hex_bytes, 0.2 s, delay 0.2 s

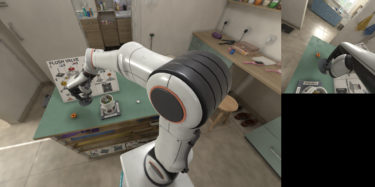R -331 500 405, -2 100 1, -100 -2 6, 7, tips 22 51 176, 22 94 178, 9 64 89, -14 60 80, -31 60 72. Camera 647, 0 75 67, 100 0 0

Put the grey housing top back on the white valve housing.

7AA6076CC800800800FFF800800800800800800800800800800800800800800800
